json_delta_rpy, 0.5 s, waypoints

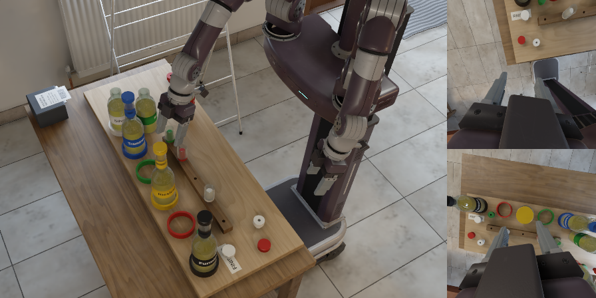R 576 4 327, 33 11 -94, 33 -94 0, 60. L 305 347 336, 19 -8 -98, -35 -94 1, 60. Base. Camera 985 925 1478, -35 -54 -77, -86 51 4

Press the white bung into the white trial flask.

{"right": {"position": {"x": -25.5, "y": 0.7, "z": 8.6}, "rotation": {"roll": 0.0, "pitch": 0.2, "yaw": 3.4}}, "left": {"position": {"x": 0.4, "y": -0.2, "z": 0.0}, "rotation": {"roll": 0.1, "pitch": -0.1, "yaw": 0.0}}, "base": {"forward": -0.1, "left": 0.0, "turn_left": 0.0}}
